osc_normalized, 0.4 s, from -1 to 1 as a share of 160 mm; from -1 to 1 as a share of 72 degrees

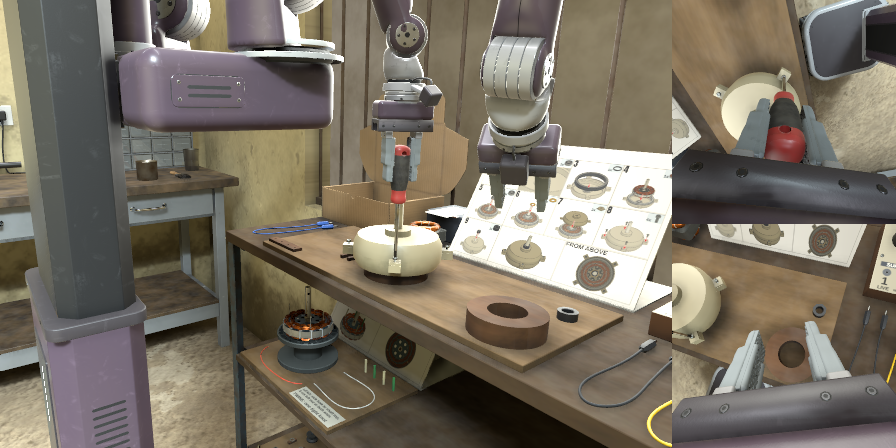R 388 -293 221, 58 28 -76, 45 -89 2, 46. L 353 -76 231, -1 0 -100, -90 43 0, 32. Base. Camera -242 -705 352, 57 78 -24, 81 -59 1

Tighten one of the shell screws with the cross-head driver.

[0.000, 0.000, 0.000, 0.000, 0.000, 0.000, 0.02, -0.005, 0.008, 0.000, -0.003, 0.004, -0.700, 0.52, 0.000, 0.000, 0.000]
